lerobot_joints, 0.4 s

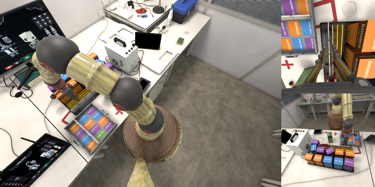R joints -9 28 27 86 0 39 104, 636 95 133, 0 0 -100, 100 -10 0, 13. Torso joints 234. Base. Camera 12 139 955, 23 -38 -89, -85 -53 1
{"j1.pos": -8.9, "j2.pos": 28.1, "j3.pos": 27.0, "j4.pos": 85.5, "j5.pos": 0.1, "j6.pos": 39.0, "j7.pos": 104.4, "grip.pos": 10, "t1.pos": 234.0, "forward.pos": 0.0, "left.pos": 0.0, "turn_left.pos": 0.0}

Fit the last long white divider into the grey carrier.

{"j1.pos": -6.0, "j2.pos": 29.7, "j3.pos": 28.3, "j4.pos": 85.4, "j5.pos": -0.1, "j6.pos": 36.1, "j7.pos": 102.0, "grip.pos": 10, "t1.pos": 234.0, "forward.pos": 0.0, "left.pos": -0.1, "turn_left.pos": 0.0}
